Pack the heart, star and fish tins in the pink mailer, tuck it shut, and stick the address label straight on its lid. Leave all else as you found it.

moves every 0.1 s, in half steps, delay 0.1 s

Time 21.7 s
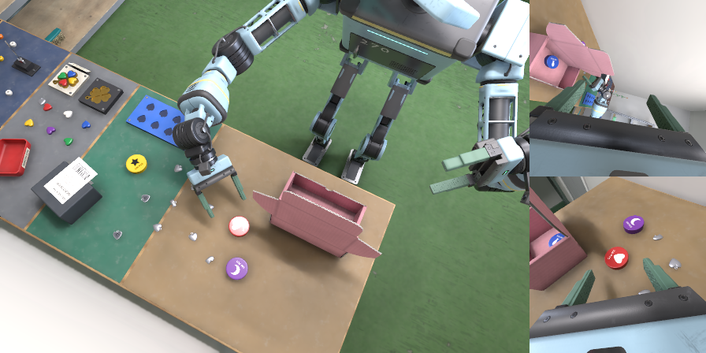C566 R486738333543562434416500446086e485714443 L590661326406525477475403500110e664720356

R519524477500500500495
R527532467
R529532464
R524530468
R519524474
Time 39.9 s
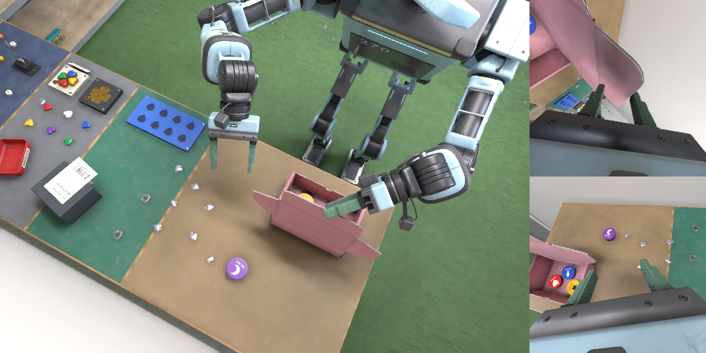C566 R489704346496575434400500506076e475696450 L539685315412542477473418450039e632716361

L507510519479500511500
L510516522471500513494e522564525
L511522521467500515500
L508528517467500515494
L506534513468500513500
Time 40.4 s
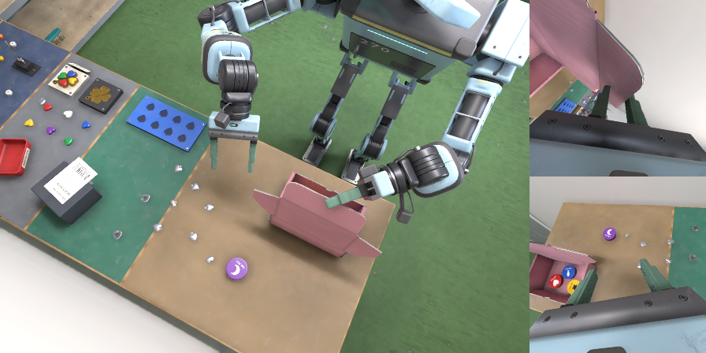C566 R489703346496575434400500506076e475696450 L540685321408525469485406469027e636728365

L504538512468500513495
L504538509470500514500
L504538509473500514495
L504546512481502507500
L506558513493502503509
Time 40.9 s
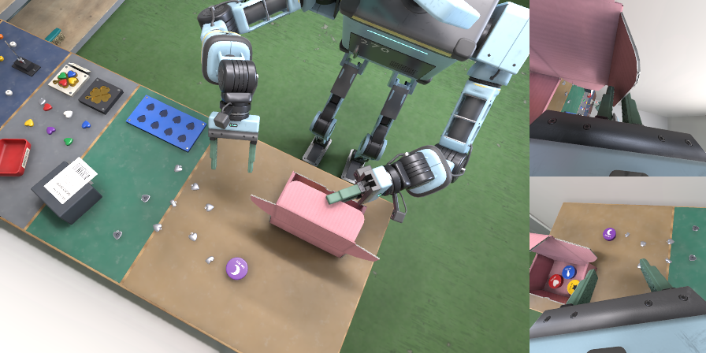C566 R489703346496575434400500506076e475696450 L542692324406501465500400498015e644742374

L505562510508500495500
L505558510518500490513
L502544504521500489500
L498532496517500492500
L498518496509500494500
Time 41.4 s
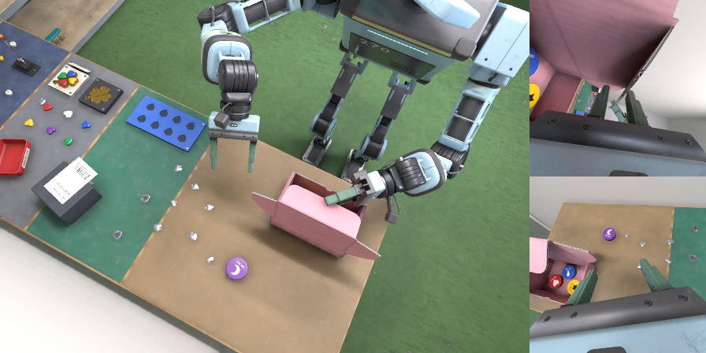C566 R489703346496575434400500506076e475696450 L543705327406506466497400492029e648748379

Le506496494
L500504500
hold
L499502497500500500505
L500496500496500502500
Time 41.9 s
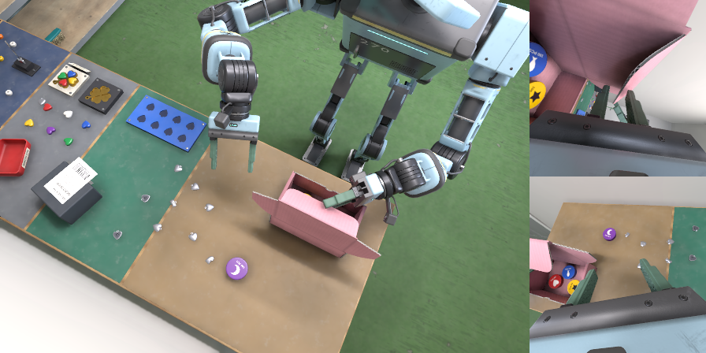C566 R489703346496575434400500506076e475696450 L543707326406509466494401489029e648747379

L502486504490500505507
L514474516484500507500
L528466531484500507500
L541464544489500503500
L548468544492502497500
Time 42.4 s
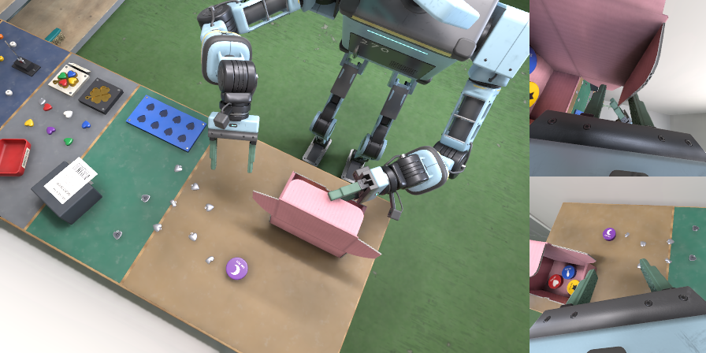C566 R489704346496575434400500506076e475696450 L546702330406501465499400499040e650749380

L546482521490506486500
L541494495484508476505
L539498479478508470500e561452444
L538500477478510470507
L541500476478510470500
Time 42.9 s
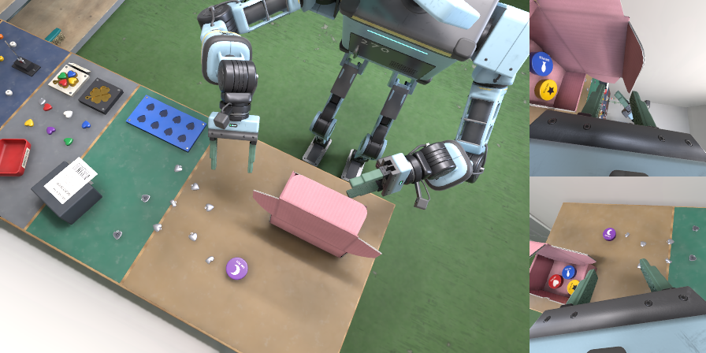C566 R489704346496575434400500506076e475696450 L558698333406511469485402513045e662744373

L541500476478510470505
L539502475480510471500
L540502473480508471505
L540502473478508470500
L540500473478508470505
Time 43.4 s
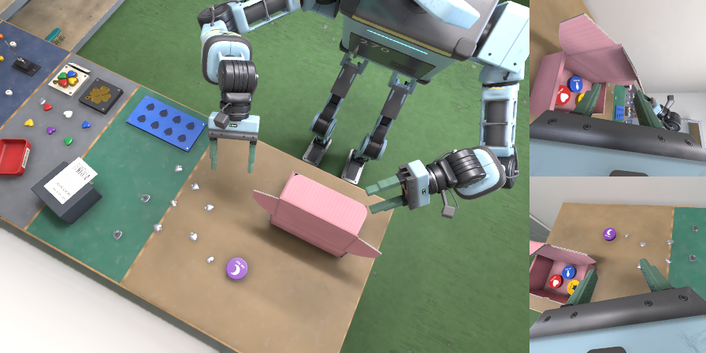C566 R489704346496575434400500506076e475696450 L569698326409531473461414534059e675731363

L540500470480508471500
L538502469480508471505
L535504466480508468500
L534504464480508468505
L530504462480508471500
